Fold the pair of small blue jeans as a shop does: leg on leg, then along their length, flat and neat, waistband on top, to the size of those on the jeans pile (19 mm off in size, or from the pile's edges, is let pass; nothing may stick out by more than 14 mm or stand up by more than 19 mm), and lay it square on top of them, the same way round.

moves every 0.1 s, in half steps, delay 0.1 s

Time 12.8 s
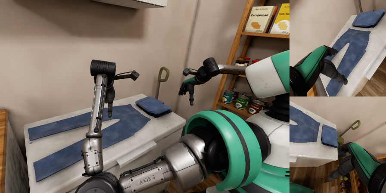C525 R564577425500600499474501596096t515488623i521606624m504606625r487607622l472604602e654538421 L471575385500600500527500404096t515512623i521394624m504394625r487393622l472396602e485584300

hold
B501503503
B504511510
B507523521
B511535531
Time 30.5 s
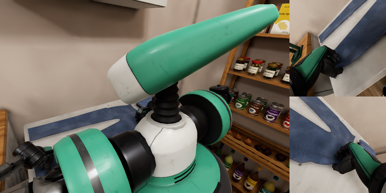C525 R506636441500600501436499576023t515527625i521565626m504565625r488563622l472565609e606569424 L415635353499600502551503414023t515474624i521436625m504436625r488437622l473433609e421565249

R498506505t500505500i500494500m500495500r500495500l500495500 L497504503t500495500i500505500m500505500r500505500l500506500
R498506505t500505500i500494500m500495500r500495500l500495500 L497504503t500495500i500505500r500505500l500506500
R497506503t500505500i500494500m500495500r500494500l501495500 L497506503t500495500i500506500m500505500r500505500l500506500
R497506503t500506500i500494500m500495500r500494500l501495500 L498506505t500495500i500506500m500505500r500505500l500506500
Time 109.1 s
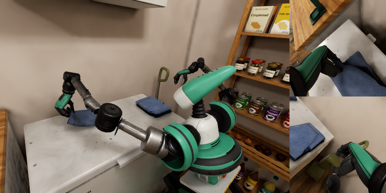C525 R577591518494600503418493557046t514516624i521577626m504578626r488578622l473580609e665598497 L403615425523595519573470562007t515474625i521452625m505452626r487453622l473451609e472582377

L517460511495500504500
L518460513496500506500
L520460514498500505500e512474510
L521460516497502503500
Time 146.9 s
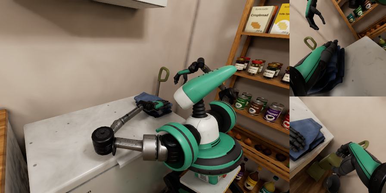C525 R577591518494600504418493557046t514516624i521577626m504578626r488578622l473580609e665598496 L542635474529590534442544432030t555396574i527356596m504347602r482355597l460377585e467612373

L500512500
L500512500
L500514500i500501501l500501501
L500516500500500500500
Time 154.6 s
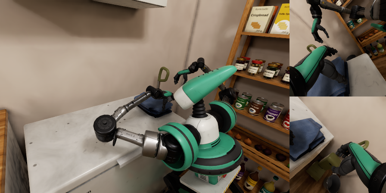C525 R577591518494600503418493557046t514516624i521577626m504578626r488578622l473580609e665598496 L551612468526591531440540431096t515512623i521394624m504393626r487393622l472396602e468600378

L504522500499502498500
L503522501
L503520501500502500500
L502514499
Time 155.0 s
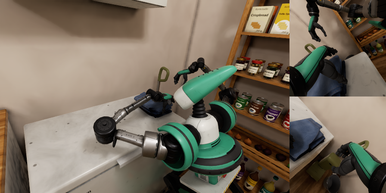C525 R577591518494600503418493557046t514516624i521577626m504578626r488578622l473580609e665598496 L552617468527591530440541431096t515512623i521394624m504393626r487393622l472396602e468602378

L502506499
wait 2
L500500500
L499500503
L497500503
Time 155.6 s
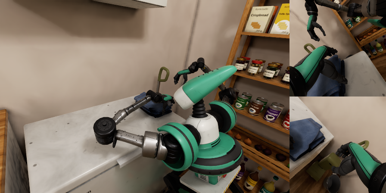C525 R577591518494600504418493557046t514516624i521577626m504578626r488578622l473580609e665598496 L552618468527591530439541432096t515512623i521394624m504393626r487393622l472396602e468602378

L495500504
L494500507
L492498507
L492498507
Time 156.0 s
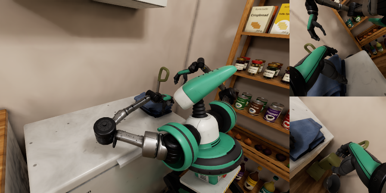C525 R577591518494600504418493557046t514516624i521577626m504578626r488578622l473580609e665598496 L551618469527591530439541432096t515512623i521394624m504393626r487393622l472396602e468603378

L494498507
L494500507
L494500507
L493500505e499496496
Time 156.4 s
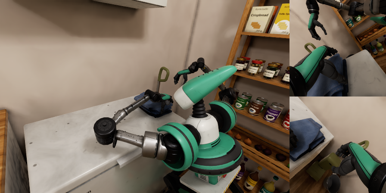C525 R577591518494600504418493557046t514516624i521577626m504578626r488578622l473580609e665598496 L549618471527591530439541432096t515512623i521394624m504393626r487393622l472396602e468604379

L493498505
L495498504
hold
hold
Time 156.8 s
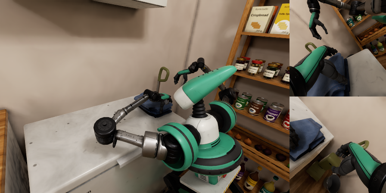C525 R577591518494600504418493557046t514516624i521577626m504578626r488578622l473580609e665598496 L548618472527591530439541432096t515512623i521394624m504393626r487393622l472396602e468603378

Lt499501500
Lt499494502i500502501m500502500r500502500l500501501
R495504504497500499500 L503498497t499488502i500507502m500508500r500507500l500505503
R490508508492500496500 L507496491t500487501i500512501m500512499r500512500l500508504
R487512511488500496500 L509492490t500489500i500513500m500511499r500512500l501508504
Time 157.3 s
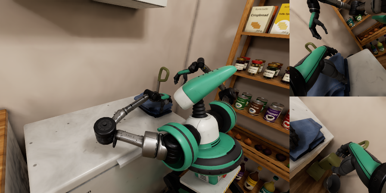C525 R577591519495600502418495557046t514516624i521577626m504578626r488578622l473580609e664598497 L549618471527591530439541432093t515506625i521398625m504398626r487398622l472398604e468603378

R483514513486500497500 L507490491i500510500m499512500r500512500l501508504
R481516513486500497500 L506486493i500510500m499513501r500512500l501507503
R480518514483500496500 L502482495i500512500m500512500r500512500l500509502
R480520516483500496500 L499476498498498501500t500499498i500511500m500512500r500512500l500511501
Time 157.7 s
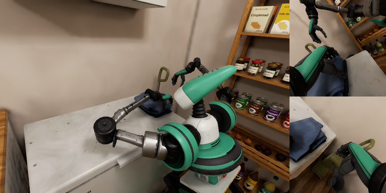C525 R573595521498600492418503557046t514516624i521577626m504578626r488578622l473580609e660597500 L550616470527591530439541432067t515496626i521414626m504414626r487414622l473409608e468601378

R478522517482500496500 L494472500497496503500t500493500i500504500m500505500r500505500l500511500
R478524517481502494500 L490466502497494503500t500489500i500504500m500504500r500504500l500504500
R478526517479502495500 L486462503495494504500t500489500l500503500
R477526517479502495500 L481462505493492505500t500499500i500503500m500502500
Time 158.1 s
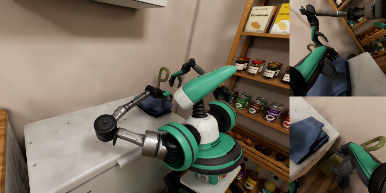C525 R569599524502598478419514557046t514516624i521577626m504578626r488578622l473580609e654597503 L549609470525592529441538429051t515488625i521422626m504422625r487422622l473420609e469598379

R477528517479502495500 L477464507494490507500t499500500i500501500l500501500e507466502
R477530517479502495500 L469464509492488507500t499500500i500501500
R478530515477504496500 L460466513492486507500t500490499i500504500m500502500
R478532515476504494500 L449468517489484506500t500498500i500500499m500499500
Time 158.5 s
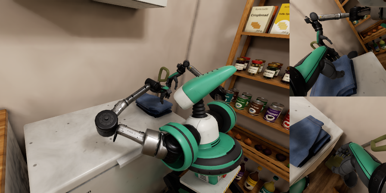C525 R564605527505593463420526555046t514516624i521577626m504578626r488578622l473580609e648598505 L543602471518595526445532423047t515486625i521424626m504424625r487423622l473421609e470592379

R478532515476504494500 L440468522488482509500t500498500i500499500m500499500
R477534513476504494500 L434470525488480509500m500499500
R479534512477506496500 L433474525488480507500
R479534512479506495500 L434478525488480507500
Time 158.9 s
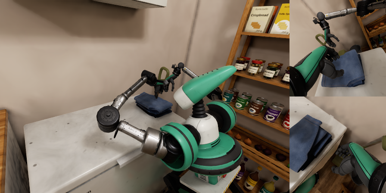C525 R559612529507585447423539551046t514516624i521577626m504578626r488578622l473580609e641600507 L530596475511597520454522414044t515483625i521424625m504423625r487423622l473421609e471587381

R478534510479504495500e470502507 L441482524488480507500e511474511
R480534510479504495500 L446484522488482507500
R482532509479504495500 L449484519489482506500
R482534509481504494500 L453488518489484506500
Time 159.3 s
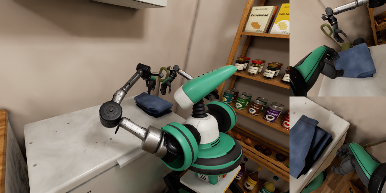C525 R555619531508575434427549547046t514516624i521577626m504578626r488578622l473580609e635601509 L517592480505599511466512407044t515483625i521424626m504423625r487423622l473421609e474583384

R481534507481504494500 L454490519489484504500
R483530506483506494500 L458492518491484504500
R485528506483506496500 L461492517491486504500
R487526505485504495500 L465492515491488504500
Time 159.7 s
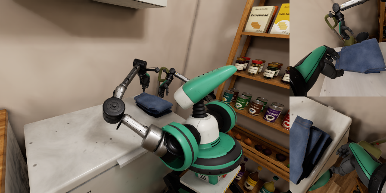C525 R551625533509565425431558542046t514516624i521577626m504578626r488578622l473580609e628604510 L507591483501600504477504403044t515483625i521424626m504423625r487423622l473421609e476580388

R489526504486504497500 L469494514493488503500
R490524502488504496500 L473498512493488503500
R492520501490504497500 L474498510494490502500e510486509
R494510500493502498500 L485498506496494501500
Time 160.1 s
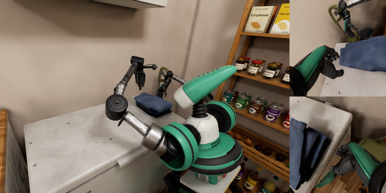C525 R549631533508557418434564538046t514516624i521577626m504578626r488578622l473580609e624606510 L501590486500600498485498401044t515483625i521424626m504423625r487423622l473421609e478578391

R498504501
hold
hold
hold
Lt510495500i500492500m500498501
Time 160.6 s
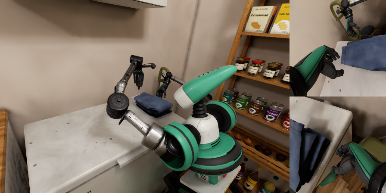C525 R548632533508555417434565537046t514516624i521577626m504578626r488578622l473580609e623606510 L499590487499600497487497401044t515483625i521424626m504423625r487423622l473421609e479577391

Lt537477495i501477498m500480503r500491501l499498500
Lt552455480i504454487m500455498r499477500l496491499
Lt542438463i505449479m500438484r496447488l491473490
Lt508434454i504461478m501450480r496445478l490465482
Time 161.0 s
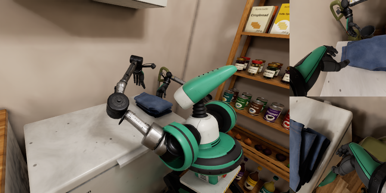C525 R548632533508555417434565537046t514516624i521577626m504578626r488578622l473580609e623606510 L499590487499600497487497401048t568443608i524380616m504380624r486397622l468410607e479578391

Lt489453466i502481486m501473484r496460477l492469480
Lt486476483i501491492m500489491l496483486
Li501494494m500492492r499493493l498492492
Rt501499500i500501500m500501500r500501500l500501500 Lt495498500l499497496
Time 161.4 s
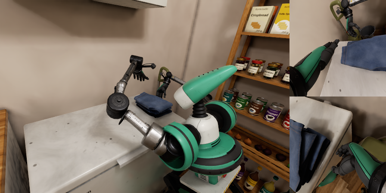C525 R548632533508555417434565537046t514516624i521577626m504578626r488578622l473580609e623606510 L499590487499600497487497401028t559397574i527358599m504350606r482357599l460379587e479578391

R501490497504500499500t501493500i500507500m500506500r500507500l500504500 L499502496500502500500t497499500
R501478497506500498500t500488500i500512500m500512500r500512500l500511499 L496508491502506499500
R500468496508498499500t500484500i500516500m500516500r500516500l500515497 L495512487504510499500l500501501
R499464492510498498500t500482500i500517500m500517500r500517499l500516495 L496514484504512499500l500501501
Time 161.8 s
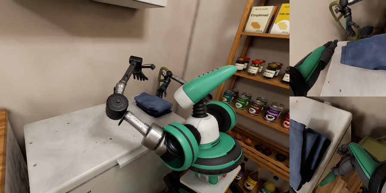C525 R549628533509558419434565539068t515506625i521588626m504589626r488589622l472591608e624604510 L499591485500600498483498401029t556396574i527357597m504347602r482355597l460380589e477579389

R498462490510498498500t500482498i500517498m500518499r500518499l500514494 L496516484506514498500l500497497
R498460490512498498500 L497520482506514498500
R496458489515498499500 L495522481506514498500
R493458486515496499500m500502500 L495524481506516498500l500500499
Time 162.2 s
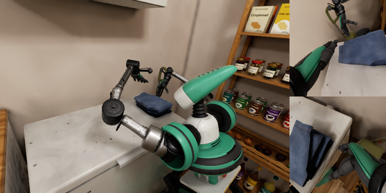C525 R548620531511565425435562544096t515488623i521605624m504606625r488607621l472604602e624600509 L498595482501600502473502404029t556396574i527357597m504347602r482355597l460378586e474584385

R492458484515498499500i500501500 L495526481506518498500l500500499
R489460483516498498500 L494528479507518497500l500501500
R487460481518498497500 L494528479507518497500l499498497
R483458477518498497500 L494530479507518497500
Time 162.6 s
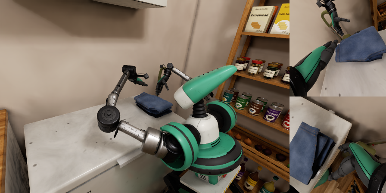C525 R546612528513573433435557550096t515488623i521606624m504607625r488607621l472604602e623596509 L497601478503600507461507408029t556396574i527357597m504347602r482355597l461380589e470590379

R479460472518500497500 L495532481507518495500
R475464469518500496500 L497534480507518495500
R473470467518500496500 L497534480507518495500e491524471
R471476468518500497500e485470493 L495534481507518495500
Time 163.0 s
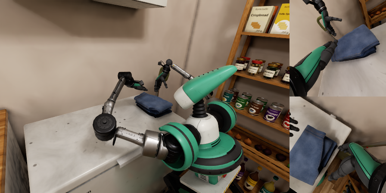C525 R541605522515581443436552557096t515488623i521606624m504607625r488607621l472604602e620591508 L496608474507599512450513415029t556396574i527357597m504347602r482355597l460380589e468597374

R471484468518502497500e489476493 L496534482507518495500
R474490469516502496500 L497534482507516495500
R474502471513502495500 L496536484506516493500
R472496472513502495500 L497528486506514493500
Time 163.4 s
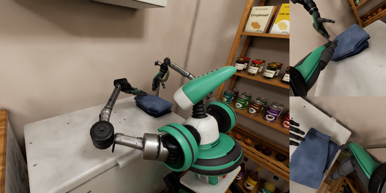C525 R535604516517586452438547563096t515488623i521606624m504607625r488607621l472604602e617587506 L496615471512598516440520422029t556396574i527357597m504347602r482355597l460380589e467603369

R474500471513502495500 L499530485504514494500
R474502471511502496500 L499528485505512496500
R478504476509504496500 L498526488505512496500
R482504479507502497500 L498524490503510497500e501508491
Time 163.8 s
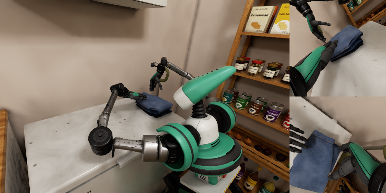C525 R530604511519589459441544568096t515488623i521606624m504607625r488607621l472604602e613585505 L495621468517597518434525429029t556396574i527357597m504347602r482355597l460380589e466607366

R489502487 L498514494501506497500
R495500493503500501500
L502502499
R501500502
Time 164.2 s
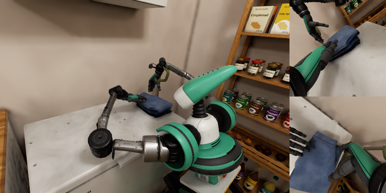C525 R528605509519590461441542569096t515488623i521606624m504607625r488607621l472604602e612584505 L495623467518597518432526431029t556396574i527357597m504347602r482355597l460380589e467608365

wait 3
R501498497
L500498500
hold
R500498500
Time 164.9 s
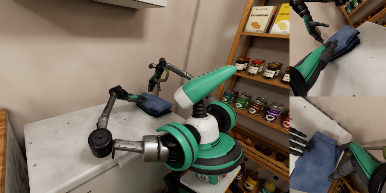C525 R528604509519590461441542569096t515488623i521606624m504607625r488607621l472604602e612584505 L495623467518597518432526431029t556396574i527357597m504347602r482355597l460380589e467608365

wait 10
L499502498
L499508496
L499510496
L497510497
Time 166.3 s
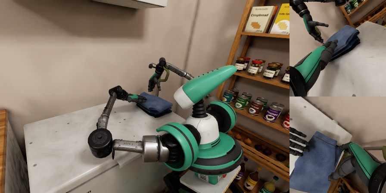C525 R528604509519590461441542569096t515488623i521606624m504607625r488607621l472604602e612584505 L495624467518597518432526431029t556396574i527357597m504347602r482355597l460380589e467608364

L497510497
L497512497
L499512498
L499510498
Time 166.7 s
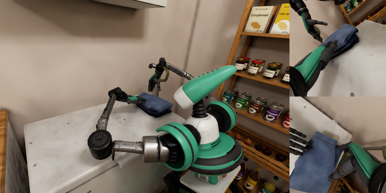C525 R528604509519590461441542569096t515488623i521606624m504607625r488607621l472604602e612584505 L494627466518597518432526431029t556396574i527357597m504347602r482355597l460380589e467609363

L502510499
L502512499
L500512500
L499510498
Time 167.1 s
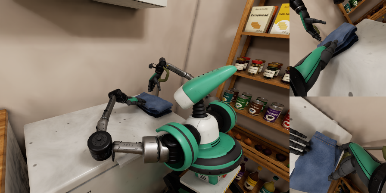C525 R528604509519590461441542569096t515488623i521606624m504607625r488607621l472604602e612584505 L494629466518597518432526431029t556396574i527357597m504347602r482355597l460380589e467610363

L500510500
L500510500
L500512500
L500512500
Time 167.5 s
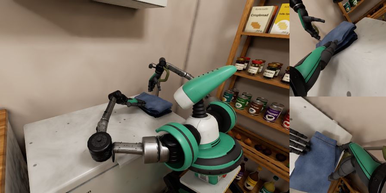C525 R528604509519590461441542569096t515488623i521606624m504607625r488607621l472604602e612584505 L494632466518597518432526431030t556396574i527357597m504347602r482355597l460380589e467611363

L502512499
L502510499
L499512498
L499512498
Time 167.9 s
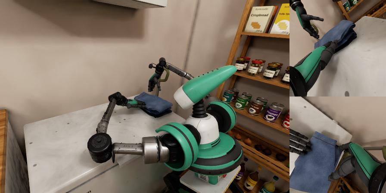C525 R528604509519590461441542569096t515488623i521606624m504607625r488607621l472604602e612584505 L494634466518597518432526431030t556396574i527356597m504346601r482355597l460380589e467612362

hold
Lm500503503
L500500500500500500500i499501501
Lm500504504r501501501
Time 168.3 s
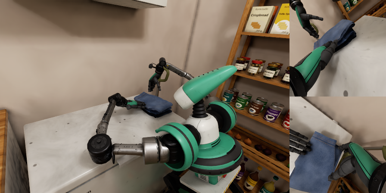C525 R528604509519590461441542569096t515488623i521606624m504607625r488607621l472604602e612584505 L494635466519596519433527431031t556396574i527356596m504345599r482354597l460380589e467613362

L500500500i499501501
Li500501501m500503504r500501501
Lm500503504
Li500501501m500504504
hold
Lm500504504
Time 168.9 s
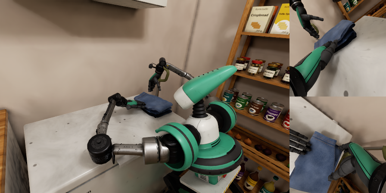C525 R528604509519590461441542569096t515488623i521606624m504607625r488607621l472604602e612584505 L494635466519596520433527431030t556396574i527357597m504346601r482355597l460380589e467613362

L500502500497500503500
L500504500
hold
L500504500498500501500m501504505
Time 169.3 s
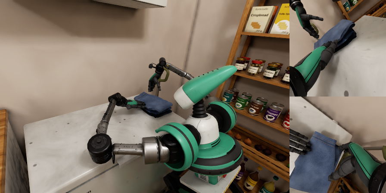C525 R528604509519590461441542569096t515488623i521606624m504607625r488607621l472604602e612584505 L494635466518596519432526431030t556396574i527357597m504346601r482355598l460380589e467613362

L500504500
Lm501504506
hold
L502504499m500505506
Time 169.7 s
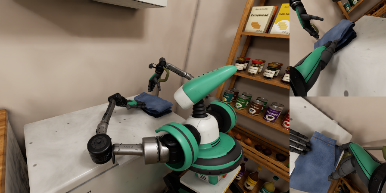C525 R528604509519590461441542569096t515488623i521606624m504607625r488607621l472604602e612584505 L494635466519596520433527431030t556396574i527357597m505346602r482355598l460380588e467613362

Lm500503503
L502506499i500501501
Lm500504504
R500500500 Lm500505505
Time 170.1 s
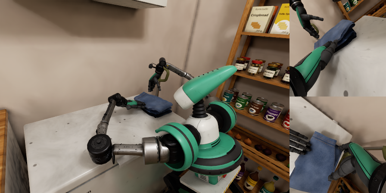C525 R528604509519590461441542569096t515488623i521606624m504607625r488607621l472604602e612584505 L494635466519596520433527431030t556396574i527357597m504346601r482355598l460380588e467613362

R500504500
R500508500 Lm500506506
R500512500
R500512500
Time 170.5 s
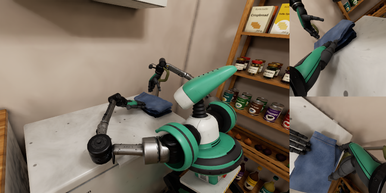C525 R528606509519590461441542569096t515488623i521606624m504607625r488607621l472604602e613585505 L494635466519596520433527431030t556396574i527357597m504346601r482355598l460379588e467613362

R500512500 L500506500
R500512500 Lr501500500
R500512500
R500512500 Lm501506507
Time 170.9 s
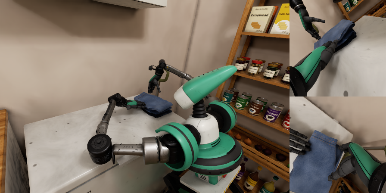C525 R528609509519590461441542569096t515488623i521606624m504607625r488607621l472604602e613586505 L494635466519596520433527431030t556396574i527357597m504346601r483355597l460379588e467613362

R500510500
R500510500
R500512500 Lm500507507
R501512502
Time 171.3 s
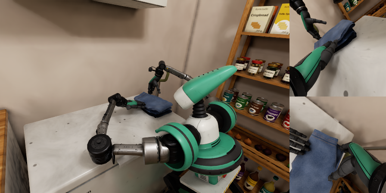C525 R528611509519590461441542569096t515488623i521606624m504607625r488607621l472604602e614587506 L494635466519596520433527431030t556396574i527357597m504346601r483355597l460379588e467613362

R500512500 Lm500507507
R500512500 Lm500507508r499500500
R500512500
R500512500
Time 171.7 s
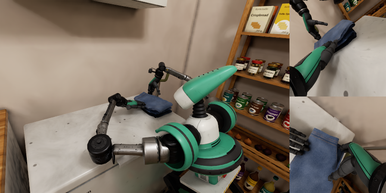C525 R529613509519590461441542569096t515488623i521606624m504607625r488607621l472604602e614588506 L494635466519596520433527431030t556396574i527357597m504346601r482355597l460379588e467613362

R500512500 Li501500501
R500512500
R500500500 Lm501508508
Li500501501
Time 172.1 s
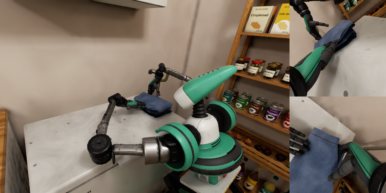C525 R529614509519591462441541569096t515488623i521606624m504606625r488607621l472604602e615589507 L494635466519596520433527431030t556396574i527356597m504346602r482355597l460379588e467613362

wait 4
Ri499500500
hold
Rm499501501
hold
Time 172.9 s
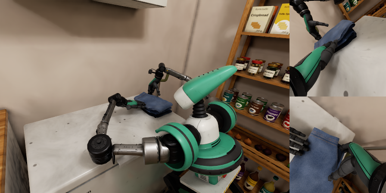C525 R529614509519590462441542569096t515488623i521606624m504606625r488607621l472604602e615589506 L494635466519596520433527431030t556396574i527356597m504346602r482355597l460379588e467613362

Li499500500
hold
Ri500501500
Rm500501499
hold
R501502502
Ri501501500 Li500501500m501508509
R501502502 Ll500498497
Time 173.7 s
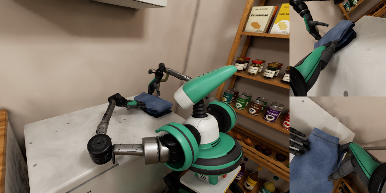C525 R529614509519590462441542569096t515488623i521605624m504606625r488607621l472604602e615589507 L494635466519596520433527431030t556396574i527356597m504346602r482355597l460379588e467613362

R501502504i500502499
R503504507 Li500501501
R504504509
R503502507 Lm501509508
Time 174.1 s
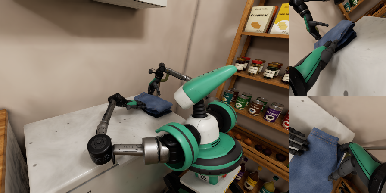C525 R529614510519590462441542569096t515488623i521606624m504606625r488607621l472604602e615589507 L494635466519596520433528431030t556396574i527357596m504346602r482355597l461379588e467613362

R503502507 Li500500501
R503502507
R503502507i499500500 L499506498
R502502506
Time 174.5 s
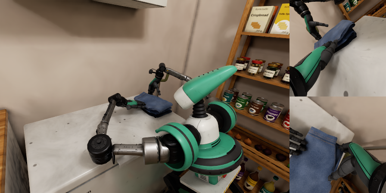C525 R530615512519590462441542569096t515488623i521607624m504607625r488607621l472604602e616589507 L494635466519596520433527431030t556396574i527356597m504347602r482355597l461379588e467613362

R502502506
R502502506i500499500m500499500
Ri500498500 Lm501508508
Ri500498500
